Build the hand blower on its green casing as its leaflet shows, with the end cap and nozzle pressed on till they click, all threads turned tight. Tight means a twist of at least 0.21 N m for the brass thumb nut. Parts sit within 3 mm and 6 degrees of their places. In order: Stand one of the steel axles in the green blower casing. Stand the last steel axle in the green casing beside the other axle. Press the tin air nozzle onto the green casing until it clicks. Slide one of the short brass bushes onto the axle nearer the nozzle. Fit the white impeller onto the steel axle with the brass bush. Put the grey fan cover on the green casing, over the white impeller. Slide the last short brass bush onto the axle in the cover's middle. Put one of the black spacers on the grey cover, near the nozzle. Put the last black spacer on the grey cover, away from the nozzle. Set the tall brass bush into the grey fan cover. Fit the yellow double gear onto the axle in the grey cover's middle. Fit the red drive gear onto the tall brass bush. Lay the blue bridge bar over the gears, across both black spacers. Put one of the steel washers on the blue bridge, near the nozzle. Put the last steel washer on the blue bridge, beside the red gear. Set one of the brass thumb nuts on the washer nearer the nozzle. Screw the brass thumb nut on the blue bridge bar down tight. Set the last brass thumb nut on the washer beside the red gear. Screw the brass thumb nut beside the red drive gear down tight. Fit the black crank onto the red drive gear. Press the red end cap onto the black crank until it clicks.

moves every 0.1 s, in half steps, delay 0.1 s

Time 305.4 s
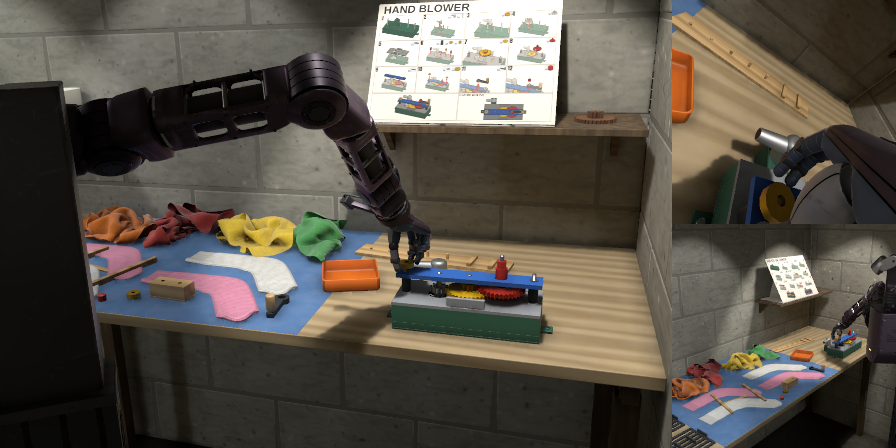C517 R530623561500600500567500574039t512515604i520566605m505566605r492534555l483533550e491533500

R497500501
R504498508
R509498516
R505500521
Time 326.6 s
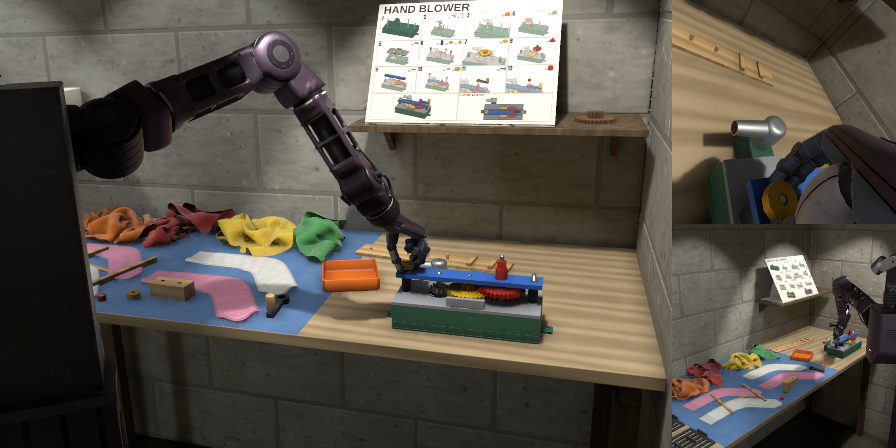C517 R530624561500600500591500542021t503523603i520555605m505558604r492535547l482535543e471526548

R498498499500490500500t506488500i500511500m500511500r500499503l500499503
R498498499500484500500t508488501i500509500m501507501
R498498499500472500500t507493501i500505500m501502501r499501504l500499503e515502482
R497498501500450500500t504499501r500500505
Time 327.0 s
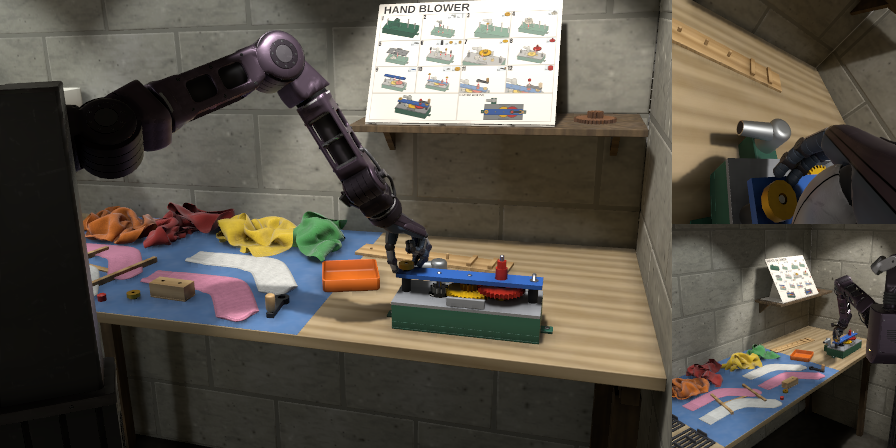C517 R530624561500600500587500550040t508513604i520565605m505568605r492534550l482534545e472526546

R498500499500432500500m500498500l501498503
R499500497500422500500t501502500e531524467
R498500499500420500500r500500502
R496500501500420500500l500500501
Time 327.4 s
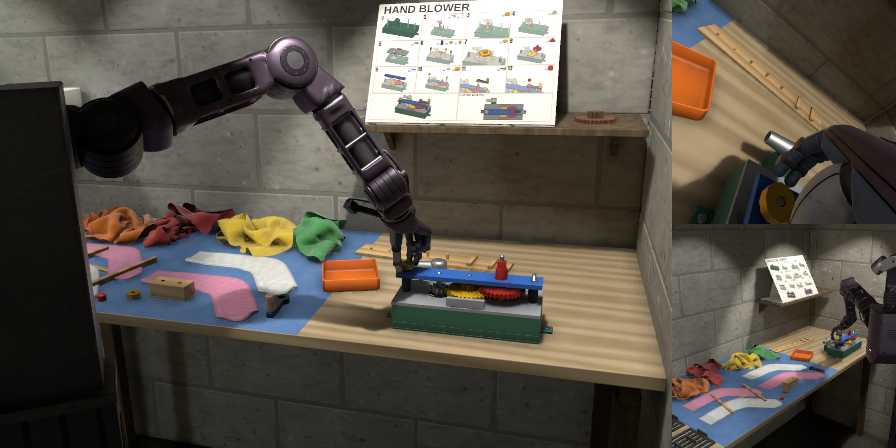C517 R530624561500600500548500588041t512512605i520566605m505566605r492534555l482532549e478528540

R496498499500428500500t500505500i500495500m500495500l500501501
R497498497500456500500
R497500497500486500500t500505500i500495500m500495500
R496498499500502500500t500504500i500495500m500495500
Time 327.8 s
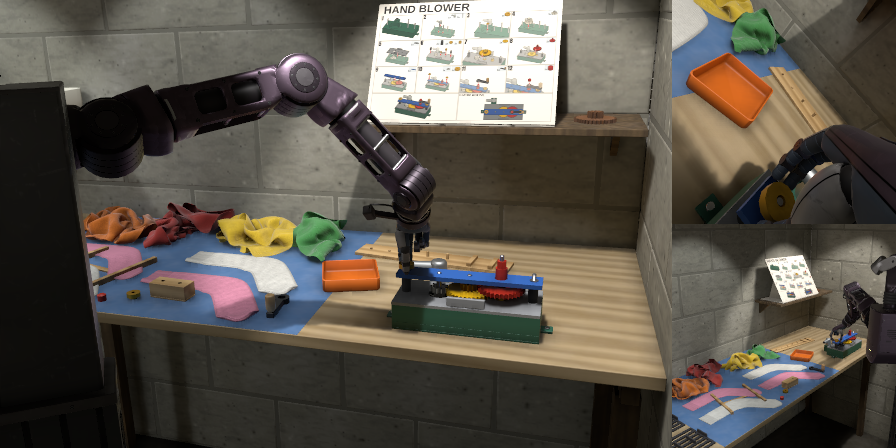C517 R530624561500600500508500600032t512517604i520562605m505561605r492534556l482533550e482535535

R497498501500506500500t500504500i500495500m500495500
R497498501500506500500t500504500i500495500m500495500
R497498501500506500500t500499500i500495500m500495500
R497498501500506500500i500495500m499500500
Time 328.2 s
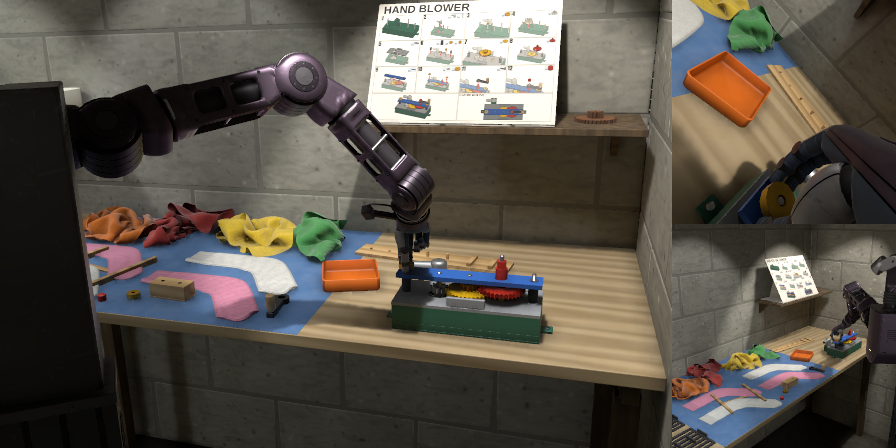C517 R530624561500600500511500599026t512519605i520557605m505557605r492534556l482533550e482534536

R497500501500508500500i500495500
R498500499500518500500t501516497i499496499m500494498r500500499
R496498499500530500500t503529491i498491496m500487495r500500497l500500498
R498498499501536498500t503525493i498492497m500489496e489486513
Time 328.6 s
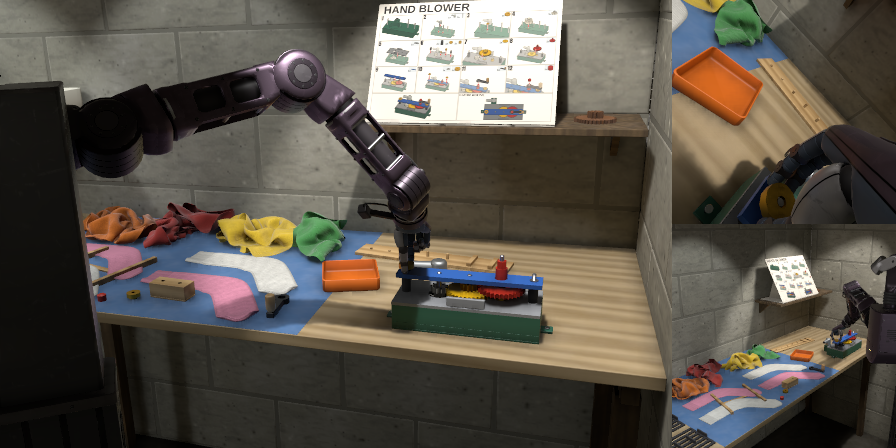C517 R530624561500600500522500598022t512520605i520553605m505555605r492534555l482533550e482533536

R498498499501536498500t503523492i498490496m499488495l501500498
R498498499500538500500t505526490i498489496m499487494r500500498l501500498
R501498498500538500500t507529489i498488496m499484493r500500498
R501498498500536500500t509532487i498487495m500482492r500500498l500500498
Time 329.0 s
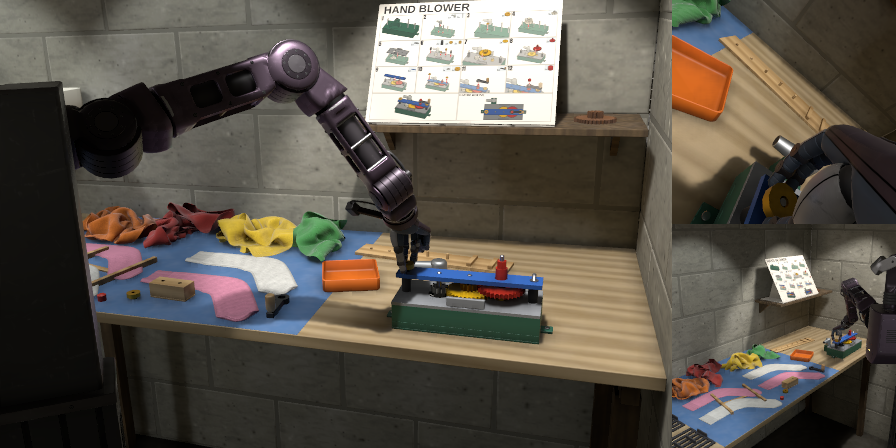C517 R530624561500600501548500588020t508522604i520552604m505556605r492534552l483533547e479529538

R501498496498536499500t511533485m499481491r500500498l500500498
R501498496498538499500t513533485r500500498
R501498496500540500500r500500498l500500498
R502498494500540500500
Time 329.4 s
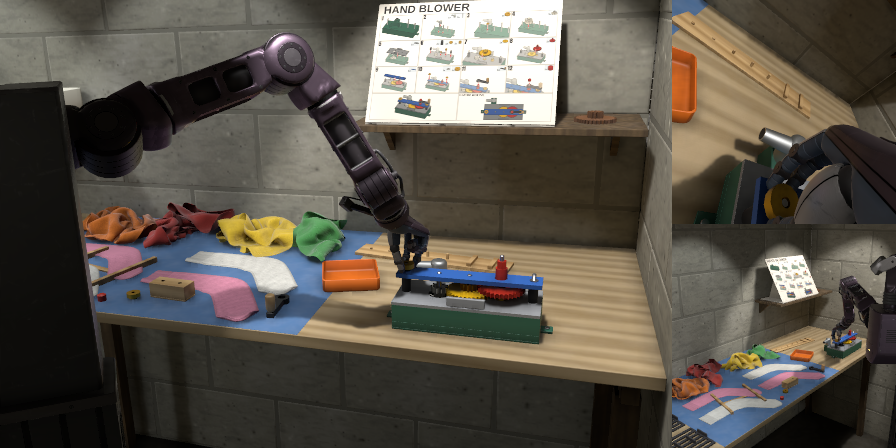C517 R529624562500600500567500574018t505522603i521550604m504557606r492534550l483533545e477526540

R499496496498538499500t514532486i496487495r499501498l500501499
R501496496498538499500
R501498496500538500500
R500498494500540500500t518532485r500501499l500501499
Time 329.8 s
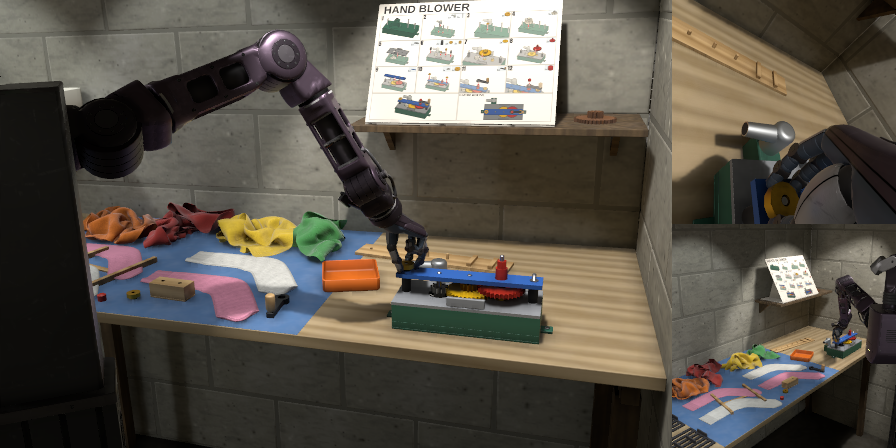C517 R529624562500600500586500550017t504524603i521550604m501556605r491534548l482534544e474525544

R500498494498538499500
R500498494498524499500i496486494m503480490r500501499
hold
hold
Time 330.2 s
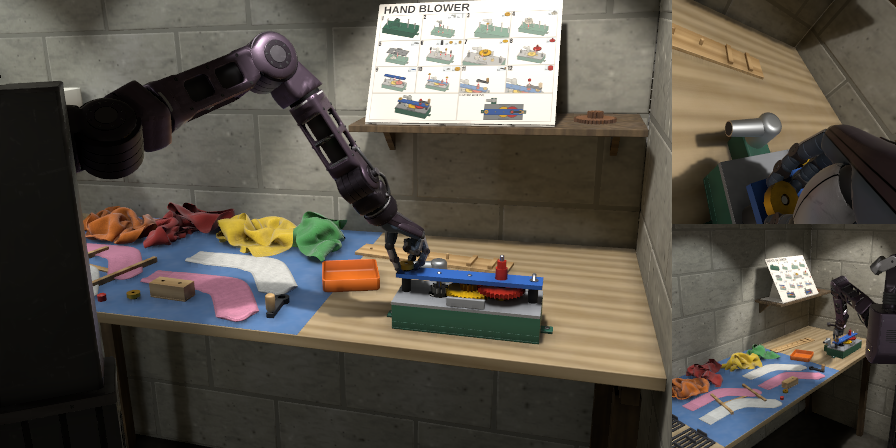C517 R530624562500600500595500532018t508524603i522551605m502557605r492535547l482535543e469526550

hold
R499498496500498500500t509517495i497492497m501489496
R499498496500496500500t499500500i499500500m500499500
R499498496500494500500t500498500i500502500m500502500
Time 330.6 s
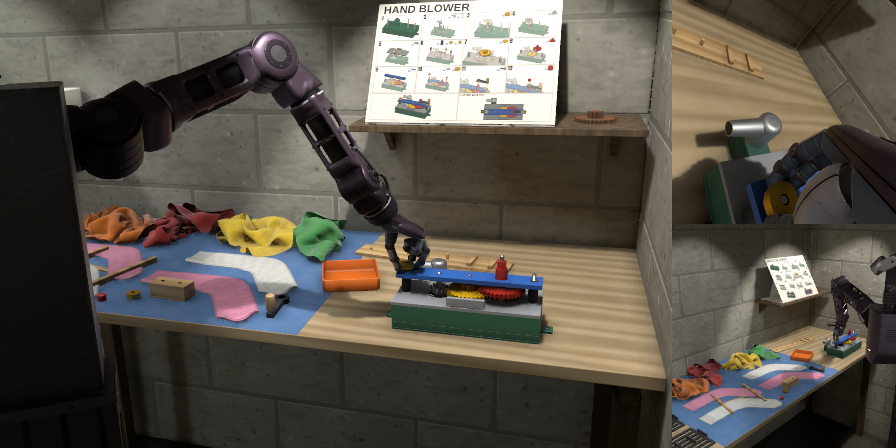C517 R530624562500600500594500533019t508523603i522552605m503557606r492535547l482535543e469526550

R499498496500492500500t500496500i500504500m499504500
R499498496500490500500t503490500i500511500m500509499r500500501l500500501
R499498497500492500500t504490500i500513500m502510499r500497503l500498504
R498500499501494498500t504493501i499513500m502504500r500499505l500499504
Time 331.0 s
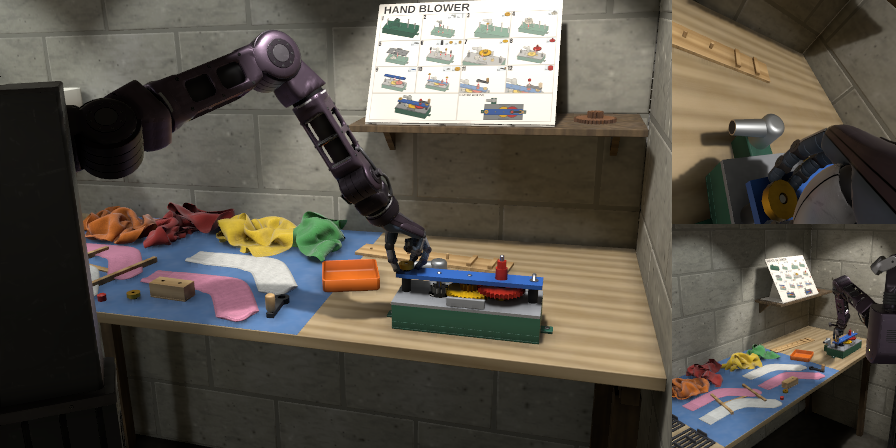C517 R530624561499600500592500539033t508516604i522560605m502564605r492535548l482535543e471525548

Rt503498501i498505500m502500500r500499503
Ri498500500r500500502l501499502
Rt501501500i499497500m501499500r500500502l501499503
R498498499i499498500
R501496498500494500500r500500502
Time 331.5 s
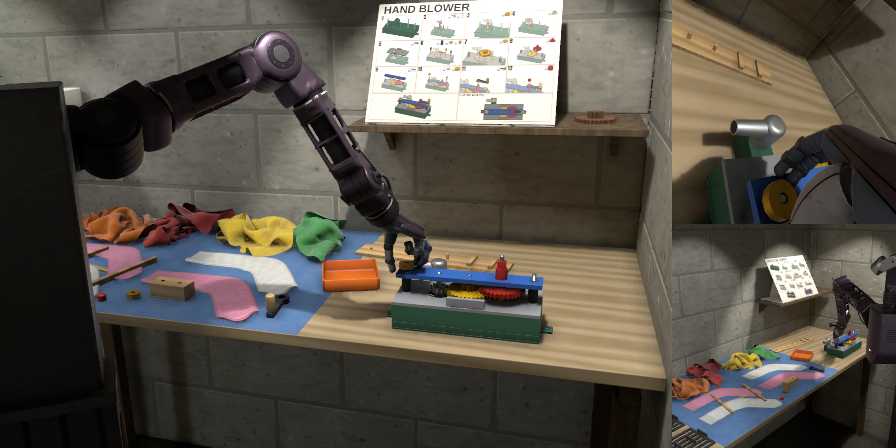C517 R530624561500600500591500541041t512512605i520567605m505566605r492534552l482533548e471526548

R503496497498480499500r500500502l500500501
R503496499498452499500e535498455
R500496500500426500500e544504442
R498500499502412501500r500500501
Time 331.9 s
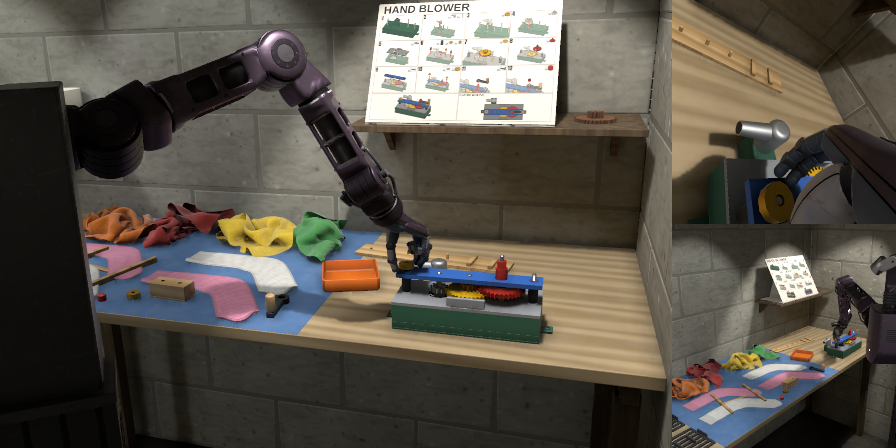C517 R531623561501600499583500556040t512513604i520566605m505566605r492534555l482533550e474525543

R496502499502410501500e531534467
R496500499499410502500
R494500498497416501500t500505500i500495500m500495500
R495500496500450500500
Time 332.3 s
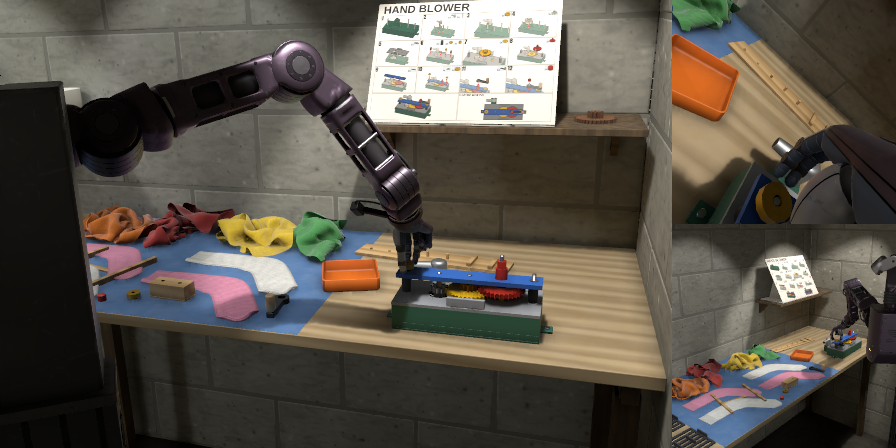C517 R531623561500600500530500595040t512513604i520566605m505566605r492534555l482533550e481530535

R497500497500486500500m500495500
R496498501500502500500t500504500i500496500m500495500
R497498501500506500500t500504500i500496500m500495500
R497498501500506500500i500496500m500495500
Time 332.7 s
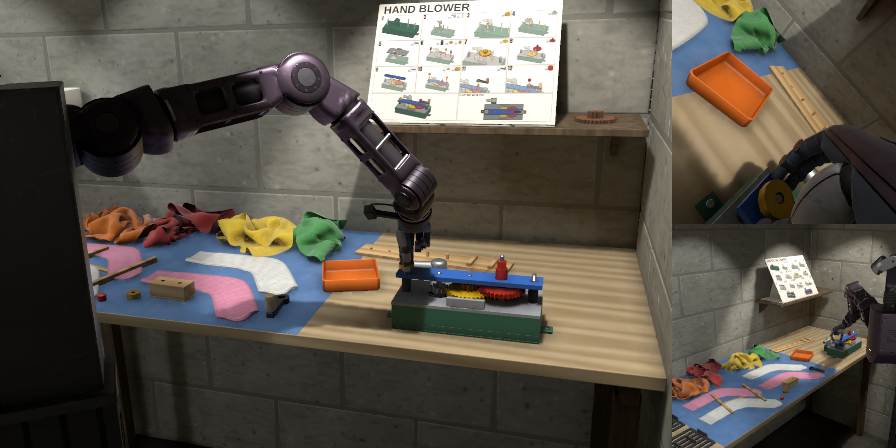C517 R530624561500600500509500600030t512518604i520561605m505560605r492534555l482533550e483534534

R498498499500504500500t500504500i500496500m500495500
R498498499500504500500t500499500i500496500m500499500
R498500499500508500500t501506498i500498499m500496498
R498500499500520500500t502520494i499492497m500490495r500500498l500501499
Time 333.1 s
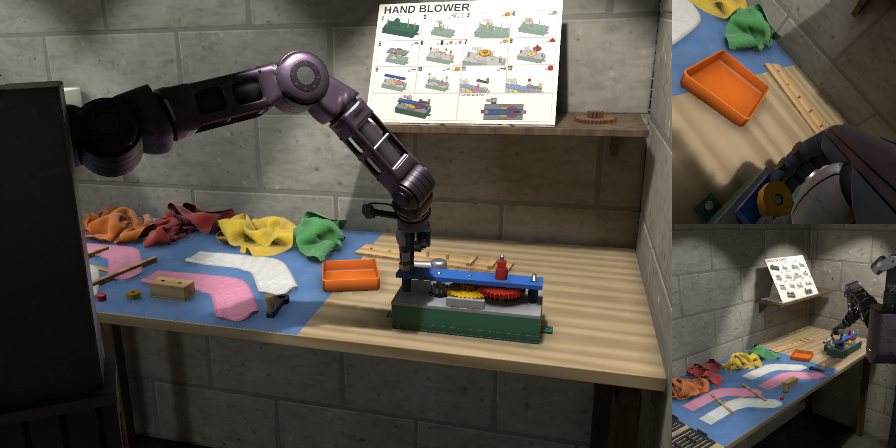C517 R530624561500600500513500599025t512519605i520557605m505557606r492534555l482533550e483533534

R498498499500530500500t504532487i498486495m499484493l501500498
R496498499501536498500t504534486i498484495m499483493r500500497
R496498499501536498500t505530488i498486495m499486494l501500498
R498498499500536500500t505523492i498489497m500489496r500500498l500500498e490488511
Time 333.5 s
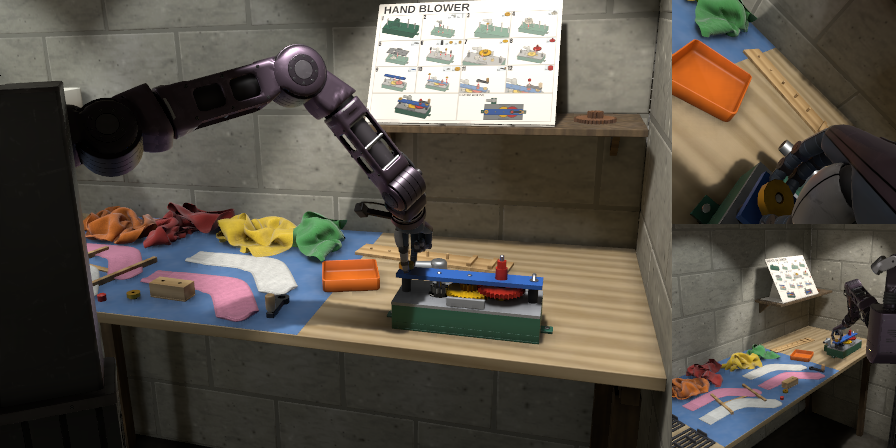C517 R530624561500600500532500595020t510522604i520556605m504555605r492534553l483533548e482530535

R498498499500536500500t507524491i497488496m500488495r500500498l500500498
R498498499498538499500t509527489i497487496m500487494r500500498l500500498
R498498499498538499500t511530487i497486495m500485493r500500498
R498498499500538500500t513532486i498485495m500484493r500500498l500501498
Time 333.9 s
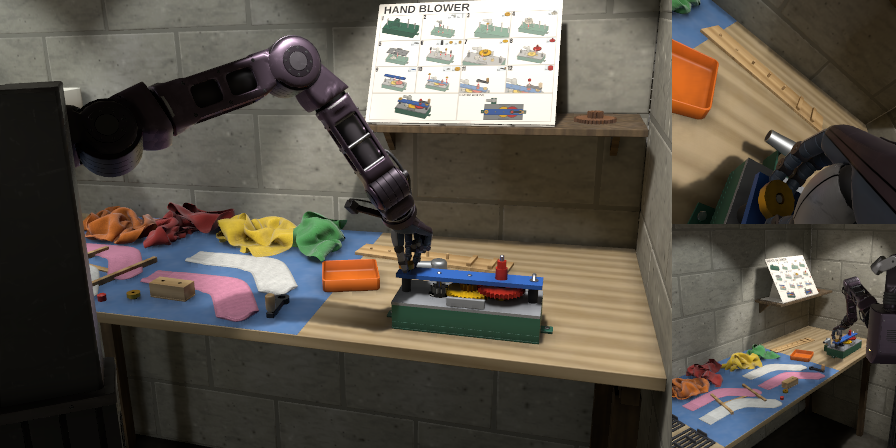C517 R530624561500600500557500582019t506523603i520555605m504555605r492533551l482533546e480527537

R499498497500538500500r500501498
R499498497500538500500t516532486i497486495
R497498497498538499500
R497498497498538499500t519532486m499483492r500501499l500501499
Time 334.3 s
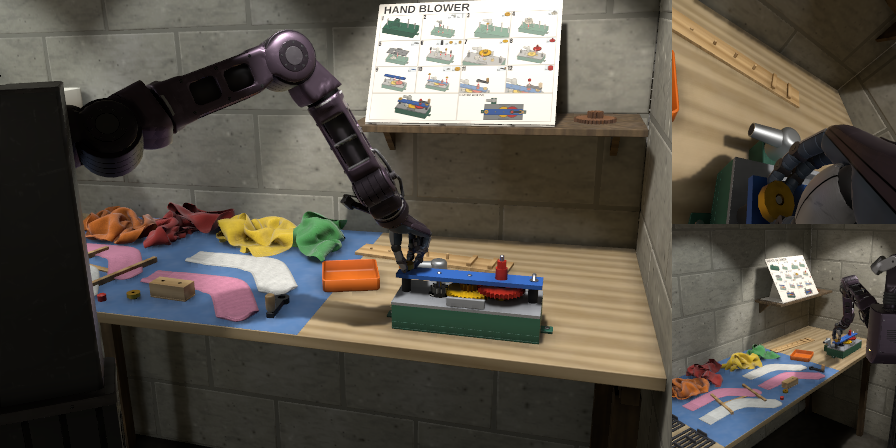C517 R530624561500600500577500564017t503524603i521553604m506555605r492534549l482534544e477525539

R497498497500538500500t522531485m498482491
R498496495500540500500
R498498495498538499500t525531485i497486495m497481491r499501499
R492496505500522500500t521528486i497481493m501490496
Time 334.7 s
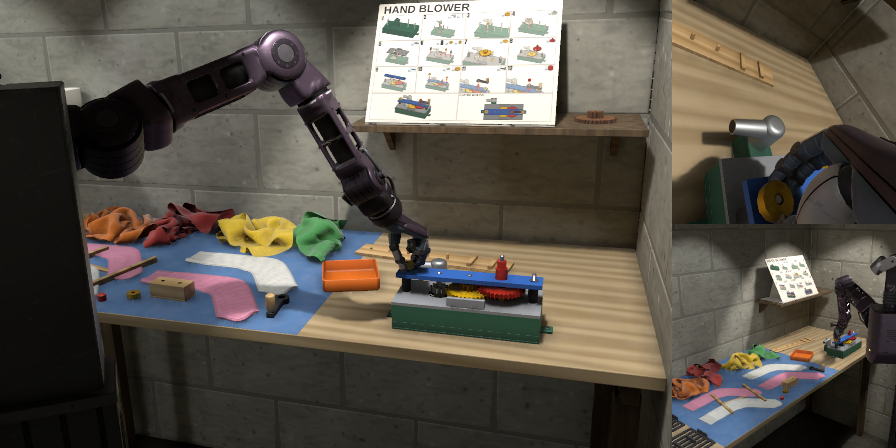C517 R531624560500600499592500540012t505528602i520555605m504550603r492535548l482535543e472525546

Rt518526486i496477490m501502502
Rt508528487i496478493m501494499
R495496515
Rt506523489i500481494m500494498
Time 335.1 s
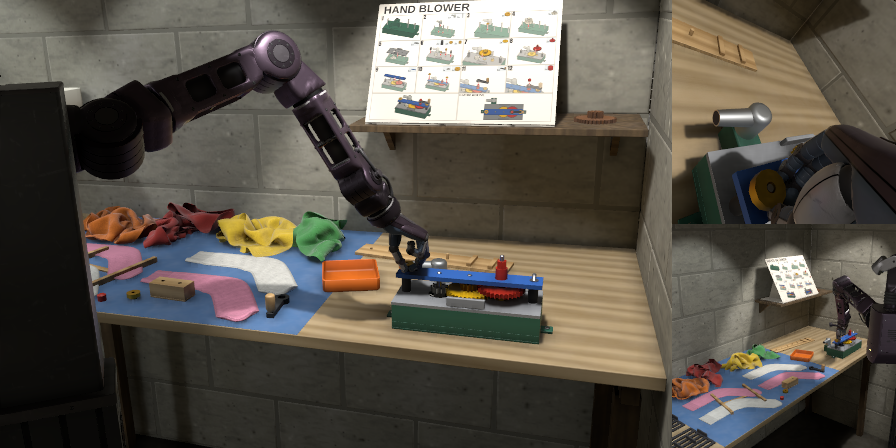C517 R531624558500600499595501530005t509532602i517556605m505542601r491536547l482535543e470526549

Rt507512496i498484496m499499500r500501499
Rt506506498i498488497m499502501
R491492518t507502500i500490498m500504502
R491486518t507500501i500491498m500505503
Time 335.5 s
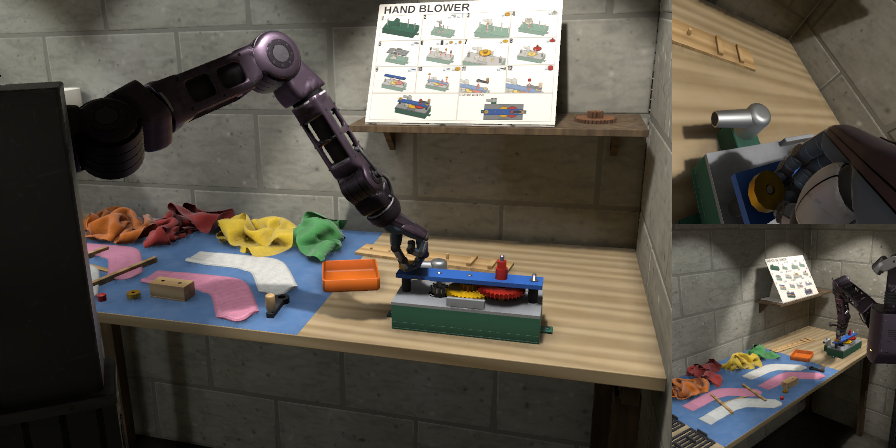C517 R531624558500600499596501529001t506535601i519556606m505541601r491536547l482535543e470526549

R491482518t507499501i500492498m500505502r500500501
R491480518t507498501i500493498m500504502r500499502l500500501
R490478516t507498501m500503501r500499503l500499502
R491478514m500502501r500500501l500500501
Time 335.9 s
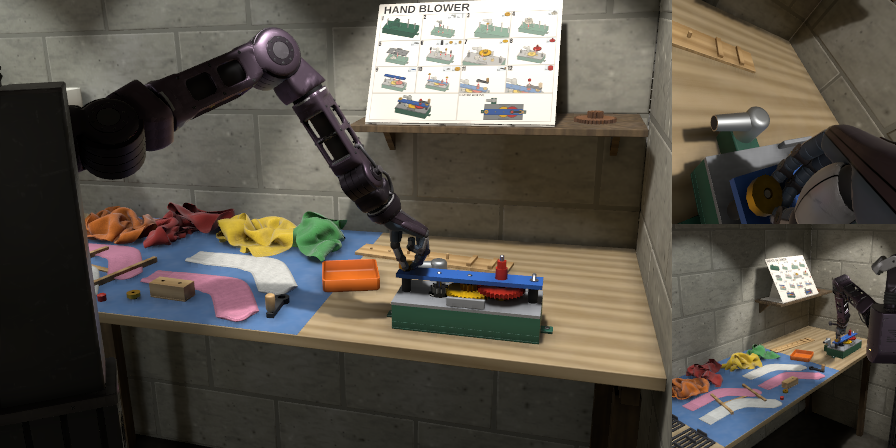C517 R531623559499600498596501529008t506531603i519557606m505546604r491536547l482535543e470524549

R491486512t504496501i500497499m501505500r500500502l500500501
Rt501489501i500506500m501510499r500500503l500500503
R498494512503498499500t500485501i500513500m501513499r500498505l501498505
R499498504t500487500i500511500m500512500
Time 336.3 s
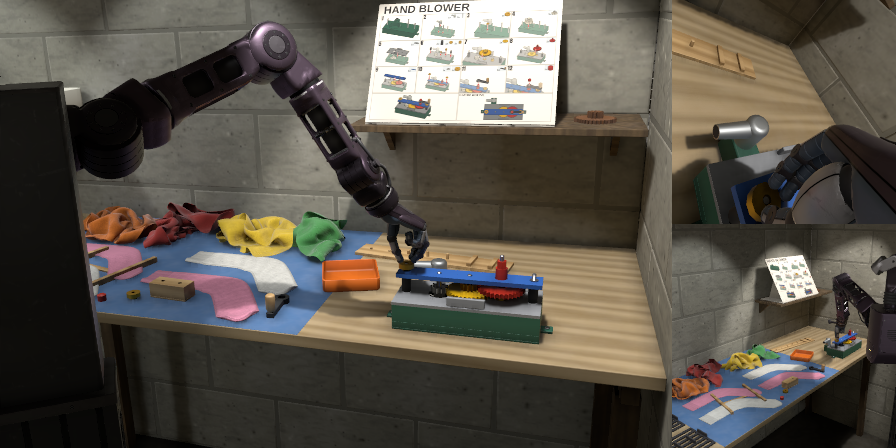C517 R530619560500600499595500530016t513526604i520555605m505553605r491535550l481534545e469522548

Rr500499503
Rl500500501
Rt500499500r500500501l500500501
Rr500500501
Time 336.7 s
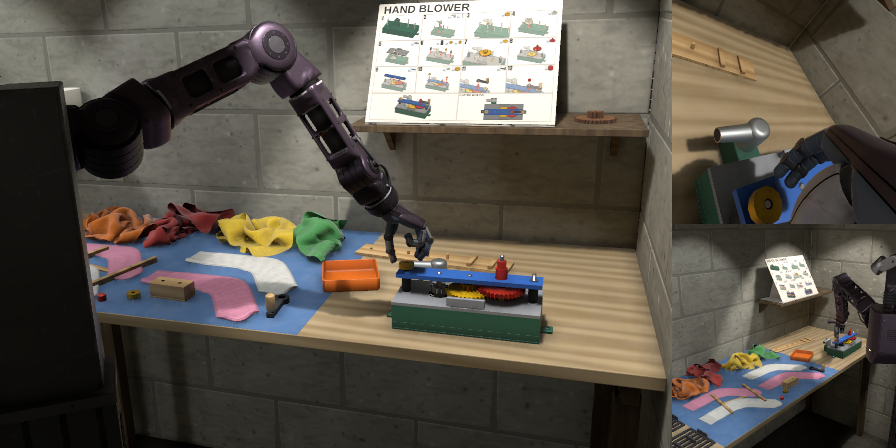C517 R530619561500600500595500530039t512514604i520565605m505565605r492534554l482533549e469522548

hold
R499498497
hold
hold
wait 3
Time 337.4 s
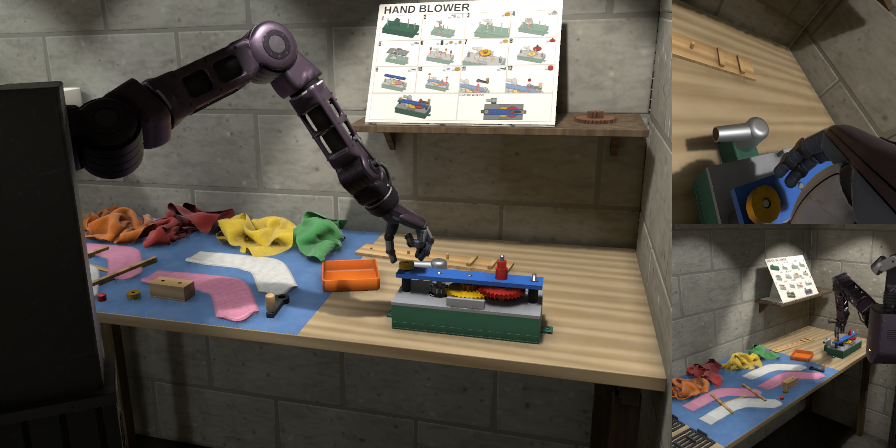C517 R530619560500600500595500530040t512513604i520565605m505565605r492534555l482533550e469522548

R498494499500498500500t500499500i500501500m500501500e508496490
R496472499500492500500
R496448501500486500500
R490432503500476500500e503444456
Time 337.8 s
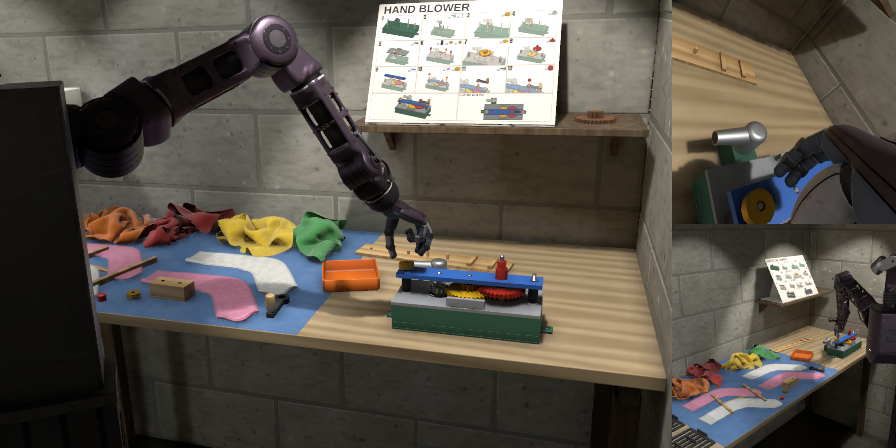C517 R530615561500600500594500534041t512512604i520566605m505566605r492534555l482533550e470519546

R486428503500468500500e507440439
R482440504500464500500
R478454503500462500500
R473468503500462500500
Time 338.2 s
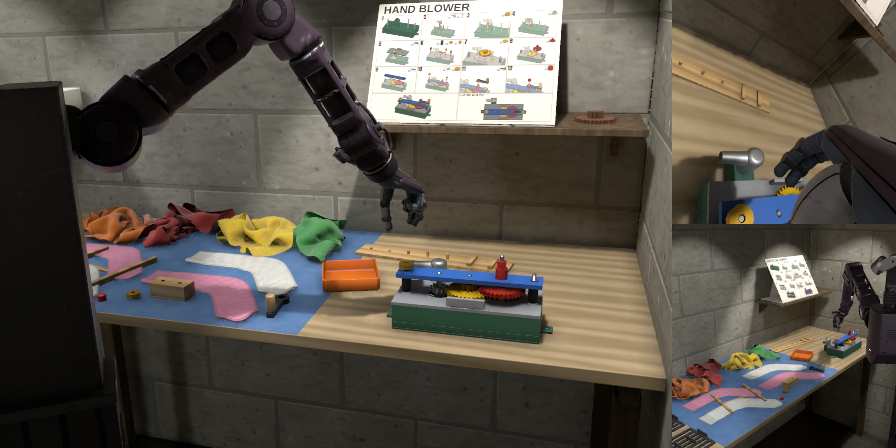C517 R527602562500600500583500556041t512512604i520566605m505566605r492534555l482533550e470506534

R470478506500462500500
R466490507500462500500e532500418
R463498504500462500500e536512411
R461506503499464502500
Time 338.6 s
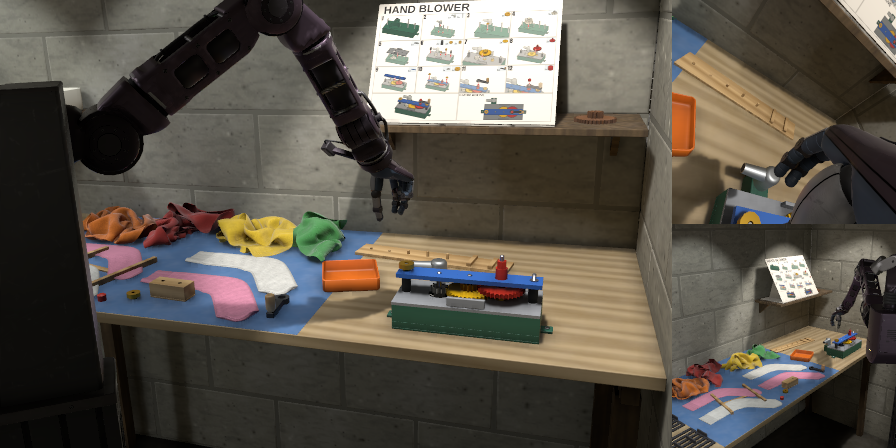C517 R521598563501600500564500577041t512512604i520566605m505566605r492534555l482533550e475502518

R459510502499466502500
R456514503500464500500
R451520501500464500500
R446526502500462500500
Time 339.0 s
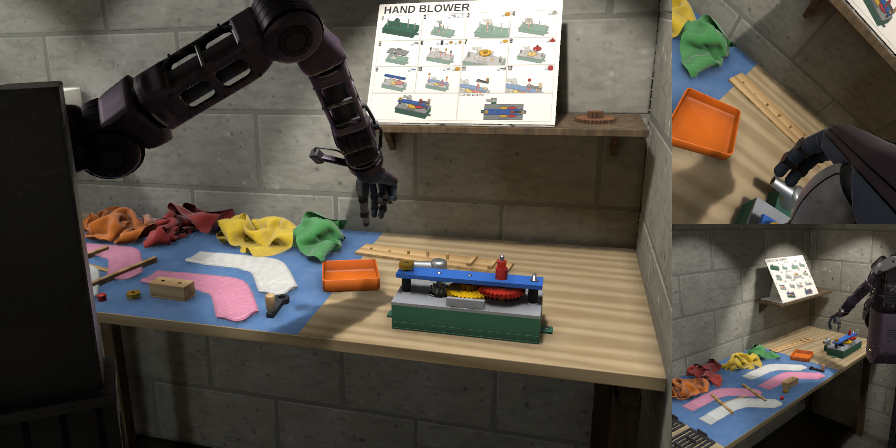C517 R513600563501600500540500592041t512512604i520566605m505566605r492534555l482533550e483509499

R440530502500462500500
R437532503499462502500
R434534502499462502500
R427538501500462500500
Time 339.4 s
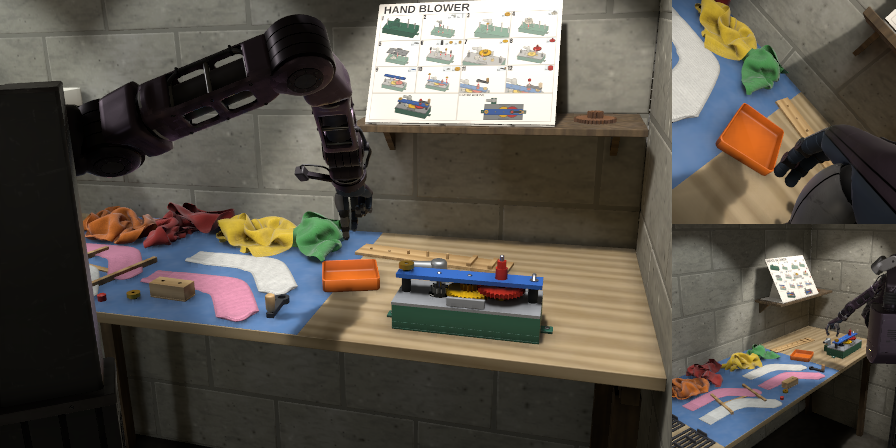C517 R501607563500600500512500599041t512512604i520566605m505566605r492534555l482533550e487520490

R422540499500462500500
R413542500500462500500
R408542503500464500500
R409540504499468502500
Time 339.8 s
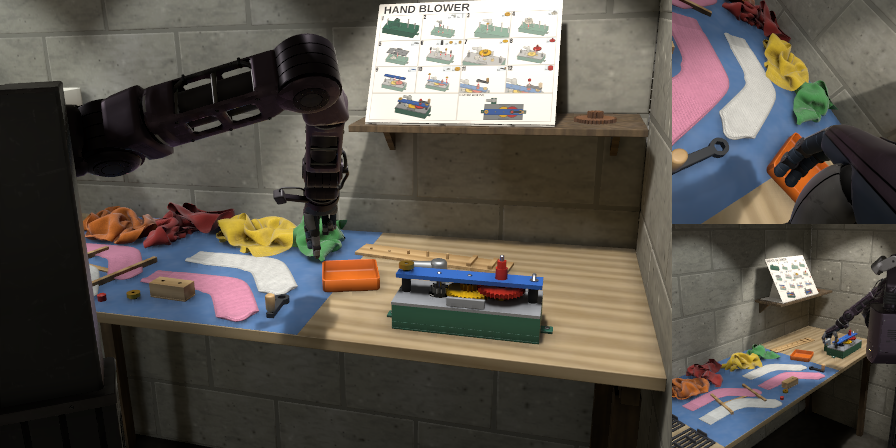C517 R484616563501600500483500599041t512512604i520566605m505566605r492534555l482533550e489526491

R411534506499472502500
R404532508500474500500
R399530510500476500500
R393526515500476500500
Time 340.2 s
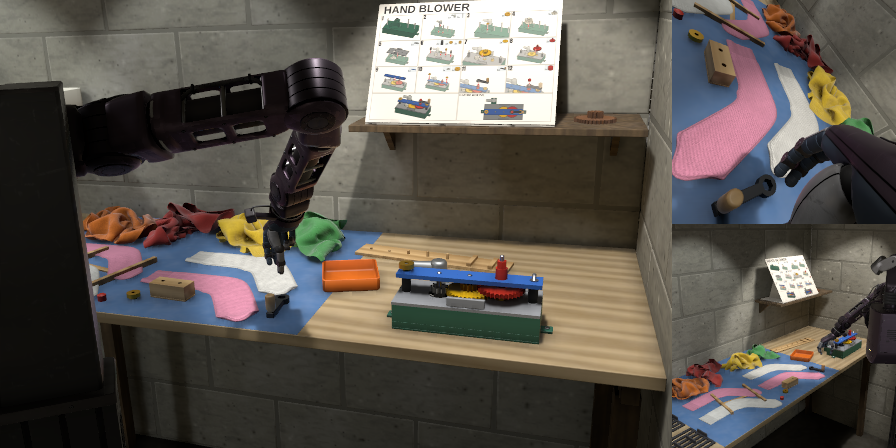C517 R464624564500600500463500593041t512512604i520566605m505566605r492534555l482533550e491535495

R393522521500478500500
R391518525500480500500
R392514527500482500500
R396510530500484500500
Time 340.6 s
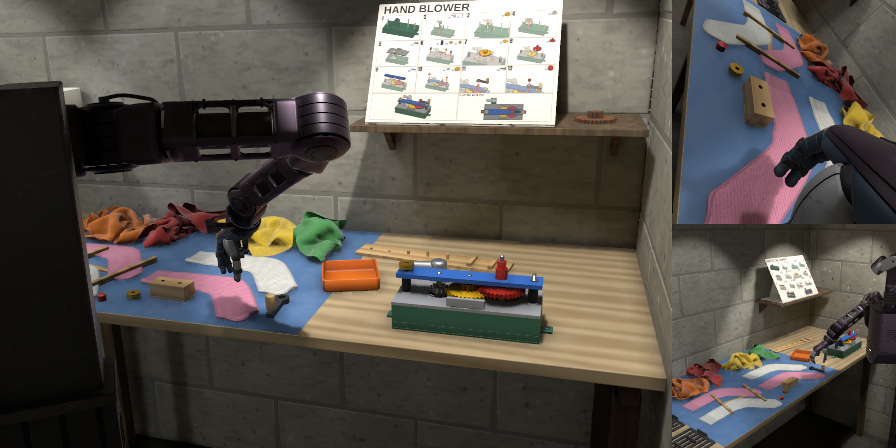C517 R442628569500600500449500586041t512512604i520566605m505566605r492534555l482533550e492548506

R396508535500486500500
R397506539500486500500
R396504541500486500500
R397504544500486500500
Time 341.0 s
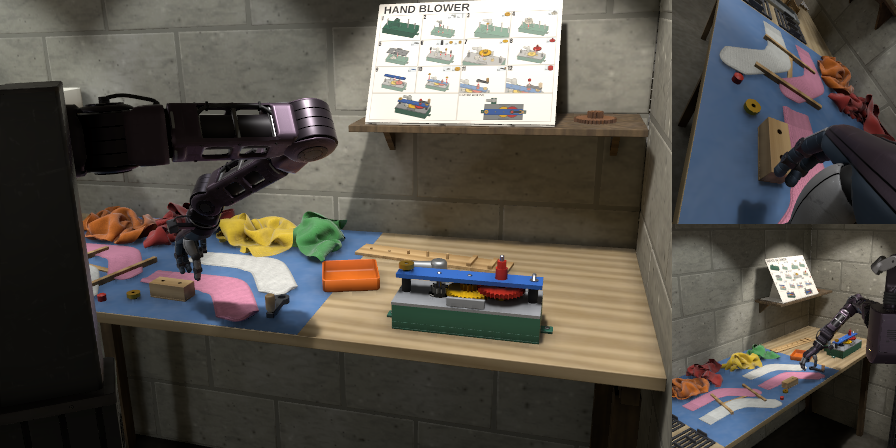C517 R419630577500600500440500580041t512512604i520566605m505566605r492534555l482533550e487552529

R400506547500484500500
R404510548502480501500
R406512549502476501500
R418522545500470500500
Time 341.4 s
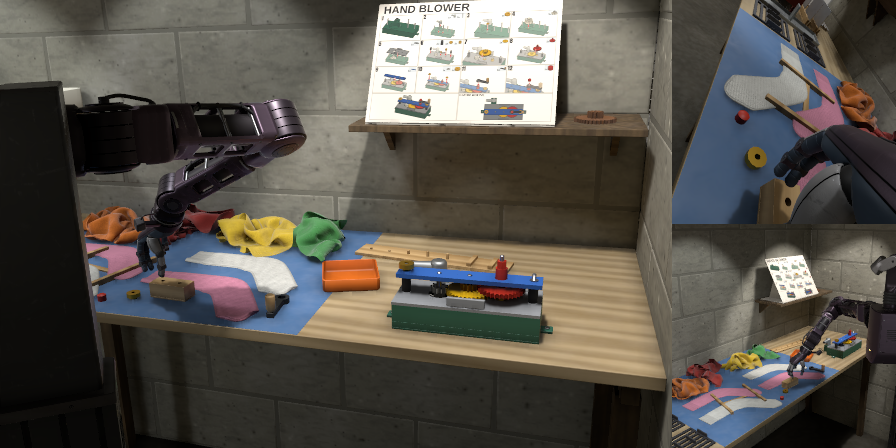C517 R398632587501600500429501571041t512512604i520566605m505566605r492534555l482533550e472555551

R431532539499466502500
R454538526501466503500
R476536513502470501500
R490522505502480501500
